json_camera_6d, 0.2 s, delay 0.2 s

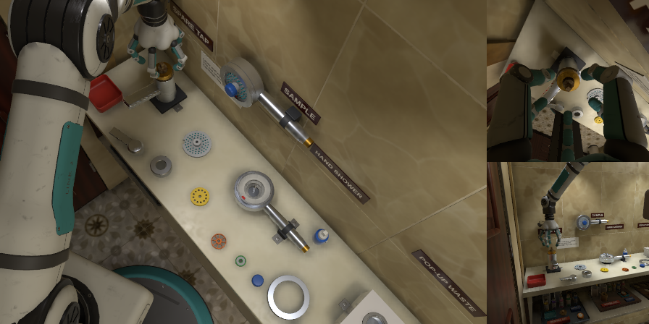R -216 -270 1067, -9 39 91, 44 84 -32, 77, tips 0 -47 146, 44 -14 146, 27 38 146, -27 38 146, -44 -14 146. Camera 1073, 10 -39 -92
{"arm": {"position": [-0.216, -0.270, 1.067], "rotation": [0.891, -0.377, 0.254, 0.445, 0.838, -0.316], "gripper": 0.077, "thumb": [0.000, -0.047, 0.146], "index": [0.044, -0.014, 0.146], "middle": [0.027, 0.038, 0.146], "ring": [-0.027, 0.038, 0.146], "little": [-0.044, -0.014, 0.146]}}

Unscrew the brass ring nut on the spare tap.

{"arm": {"position": [-0.217, -0.262, 1.084], "rotation": [0.894, -0.371, 0.252, 0.439, 0.841, -0.318], "gripper": 0.073, "thumb": [0.000, -0.044, 0.146], "index": [0.041, -0.014, 0.146], "middle": [0.025, 0.035, 0.146], "ring": [-0.025, 0.035, 0.146], "little": [-0.042, -0.014, 0.146]}}
